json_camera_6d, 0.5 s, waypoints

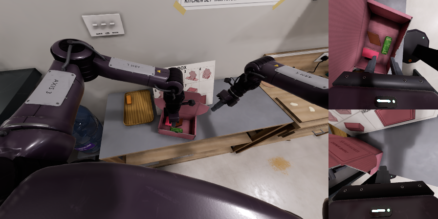R 283 -3 631, -48 60 64, 84 12 52, 0. L 49 64 617, 7 57 82, 4 82 -58, 39. Base. Head 13 54. Camera 656, 0 -58 -82
{"right": {"position": [0.283, -0.003, 0.631], "rotation": [-0.234, -0.791, 0.566, 0.843, 0.124, 0.523], "gripper": 0.000}, "left": {"position": [0.049, 0.064, 0.617], "rotation": [0.997, -0.071, -0.031, 0.040, 0.816, -0.576], "gripper": 0.039}, "base": [0.000, 0.000, 0.000], "head": [0.220, 0.949]}

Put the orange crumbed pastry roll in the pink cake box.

{"right": {"position": [0.282, -0.003, 0.631], "rotation": [-0.234, -0.789, 0.568, 0.845, 0.124, 0.520], "gripper": 0.000}, "left": {"position": [-0.081, 0.039, 0.635], "rotation": [0.820, -0.517, 0.246, 0.567, 0.670, -0.480], "gripper": 0.044}, "base": [0.000, 0.000, 0.000], "head": [0.216, 0.949]}
